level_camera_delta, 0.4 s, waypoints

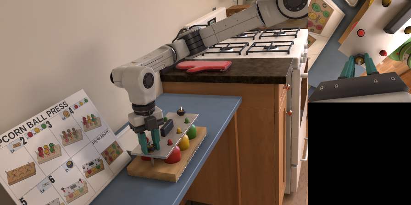R -81 495 899, 0 100 0, 90 0 43, 31. Base. Camera 598, -5 36 93, 99 14 0

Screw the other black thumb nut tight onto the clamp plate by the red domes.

R500500500500502500512 B500500500
